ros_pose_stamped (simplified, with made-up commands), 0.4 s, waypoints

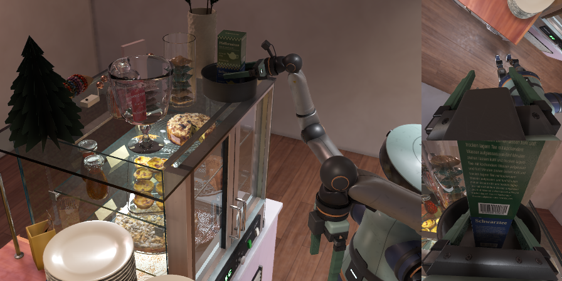R 338 -683 1510, 80 -53 -27, -55 -83 0, 80. L 381 232 1453, 0 0 -100, 0 -100 0, 80. Camera 785 921 2199, -20 -84 -51, -97 22 1
right_pose: {position: {x: 0.3382, y: -0.6826, z: 1.5095}, orientation: {x: 0.764, y: -0.230, z: 0.577, w: 0.172}}
right_gripper: {position: 0.0800}
left_pose: {position: {x: 0.3814, y: 0.2323, z: 1.4530}, orientation: {x: 1.000, y: 0.001, z: 0.001, w: 0.001}}
left_gripper: {position: 0.0800}

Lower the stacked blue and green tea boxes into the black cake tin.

right_pose: {position: {x: 0.2902, y: -0.6514, z: 1.5352}, orientation: {x: 0.765, y: -0.230, z: 0.577, w: 0.173}}
left_pose: {position: {x: 0.3815, y: 0.2322, z: 1.4529}, orientation: {x: 1.000, y: 0.001, z: 0.001, w: 0.001}}
